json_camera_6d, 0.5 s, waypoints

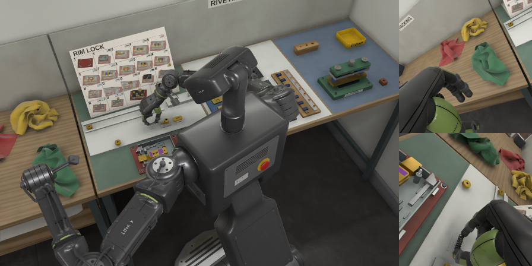R -203 -47 1761, 0 65 76, -93 28 -23, 13, tips 15 27 125, 15 64 126, 7 45 63, -10 41 57, -21 40 52. L -457 170 1271, 3 64 77, 60 60 -53, 36, tips 15 -21 125, 24 -72 126, 6 -72 126, -10 -40 66, -22 -39 60. Base. Camera 2169, -2 -65 -76
{"right": {"position": [-0.203, -0.047, 1.761], "rotation": [0.364, 0.710, -0.603, -0.931, 0.281, -0.232], "gripper": 0.013, "thumb": [0.015, 0.027, 0.125], "index": [0.015, 0.064, 0.126], "middle": [0.007, 0.045, 0.063], "ring": [-0.010, 0.041, 0.057], "little": [-0.021, 0.040, 0.052]}, "left": {"position": [-0.457, 0.170, 1.271], "rotation": [0.799, -0.475, 0.369, 0.601, 0.603, -0.525], "gripper": 0.036, "thumb": [0.015, -0.021, 0.125], "index": [0.024, -0.072, 0.126], "middle": [0.006, -0.072, 0.126], "ring": [-0.010, -0.040, 0.066], "little": [-0.022, -0.039, 0.060]}, "base": [0.000, 0.000, 0.000]}

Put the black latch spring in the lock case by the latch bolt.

{"right": {"position": [-0.189, -0.036, 1.716], "rotation": [0.374, 0.707, -0.601, -0.927, 0.285, -0.242], "gripper": 0.000, "thumb": [0.015, 0.037, 0.122], "index": [0.016, 0.055, 0.123], "middle": [0.007, 0.045, 0.063], "ring": [-0.010, 0.043, 0.056], "little": [-0.021, 0.040, 0.052]}, "left": {"position": [-0.457, 0.170, 1.271], "rotation": [0.799, -0.474, 0.369, 0.600, 0.603, -0.525], "gripper": 0.036, "thumb": [0.015, -0.021, 0.125], "index": [0.024, -0.072, 0.126], "middle": [0.006, -0.072, 0.126], "ring": [-0.010, -0.040, 0.065], "little": [-0.021, -0.039, 0.059]}, "base": [0.000, 0.000, 0.000]}
